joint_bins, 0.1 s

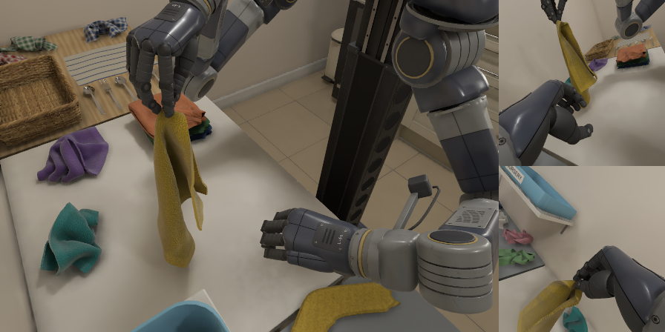R joints -9 64 -31 106 18 -99 24, 491 77 1151, 36 21 -91, 78 47 42, 0, tips 13 42 124, 22 50 126, 1 51 126, -12 47 122, -27 49 109. L joints 87 45 -64 100 102 -91 -43, 392 259 961, -1 -45 -89, -58 73 -36, 34, tips 14 -22 124, 21 -71 126, 4 -72 125, -12 -72 121, -27 -73 109. Torso joints 558. Base. Camera 604 459 1415, -39 -59 -71, -83 55 0

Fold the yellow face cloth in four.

128 128 128 128 128 128 128 0 128 128 128 128 128 128 128 128 128 128 128 128 128 128 128 122 133 128 122 130 130 138 91 128 128 128 128 128 128 128 128 128 128 128 128 128 128 128 128 128 128 128
